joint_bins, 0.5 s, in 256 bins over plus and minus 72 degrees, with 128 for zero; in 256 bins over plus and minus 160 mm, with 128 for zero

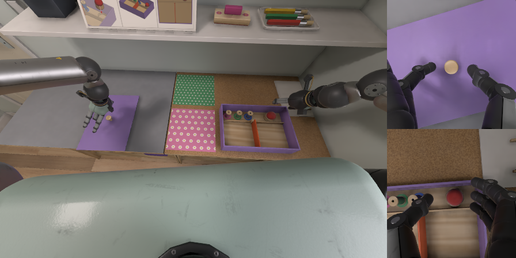R joints 100 97 -108 126 -55 -24 -152, 472 -462 150, 53 -6 -84, -12 -99 0, 60, tips 0 -39 145, 23 38 147, 0 38 147, -23 38 147. L joints 100 52 -123 104 -80 -24 -62, 516 439 79, 15 45 -88, 91 -42 -6, 50, tips 0 35 145, 23 -100 131, 0 -33 146, -23 -102 130. Torso joints 746. Base. Head -4 64. Camera 116 -5 652, 44 -3 -90, -6 -100 0

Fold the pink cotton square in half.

129 128 126 128 129 128 127 121 128 128 128 128 128 128 128 128 128 128 128 128 128 127 128 128 129 128 128 101 128 128 128 128 128 128 128 128 128 128 128 128 142 128 128 128 128 128
